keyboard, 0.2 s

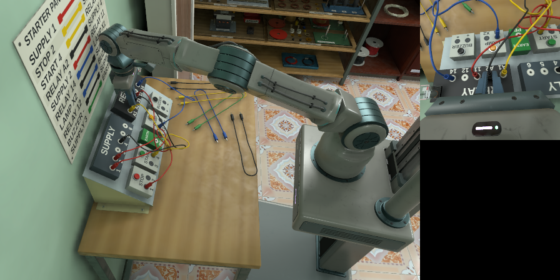R -213 740 771, 8 100 0, -6 1 -100, 10. Base. Camera 1692, 4 77 64, 100 -6 0

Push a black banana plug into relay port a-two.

> a1 f2 l1 x10
